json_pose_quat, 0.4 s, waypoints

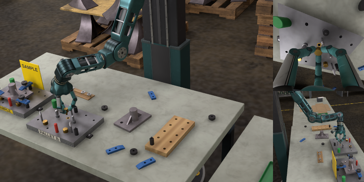R 481 -175 77, 0 0 -100, 18 98 0, 18, tips 0 -18 151, 14 8 151, -15 9 152. Base. Camera 1520 1020 1080, -68 -51 -52, -56 82 -8
{"arm": {"position": [0.481, -0.175, 0.077], "rotation": [0.000, 0.089, 0.996, 0.002], "gripper": 0.018, "thumb": [0.000, -0.018, 0.151], "index": [0.014, 0.008, 0.151], "middle": [-0.015, 0.009, 0.152]}, "base": [0.000, 0.000, 0.000]}

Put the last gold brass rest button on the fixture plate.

{"arm": {"position": [0.480, -0.174, 0.071], "rotation": [0.002, 0.089, 0.996, -0.001], "gripper": 0.003, "thumb": [0.000, -0.010, 0.148], "index": [0.004, 0.003, 0.146], "middle": [-0.005, 0.003, 0.147]}}
